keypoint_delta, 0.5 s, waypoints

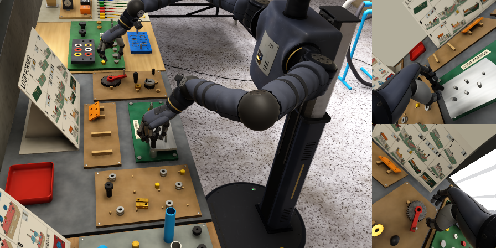R -246 777 1455, 0 100 0, -93 0 -36, 42, tips 15 18 124, 24 75 125, 6 75 125, -10 40 66, -21 39 60. L -41 807 987, 0 100 0, 98 0 18, 30, tips 15 -24 124, 24 -69 126, 6 -69 126, -10 -40 66, -21 -39 60. Base. Camera 890, 5 60 80, 100 -8 0

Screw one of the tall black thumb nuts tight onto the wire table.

R499501501497499497505499501i500500500m500500500r500500499l501500499 L501500502462500533534500464t500500500m500500500r500500500l501500499 B500500500
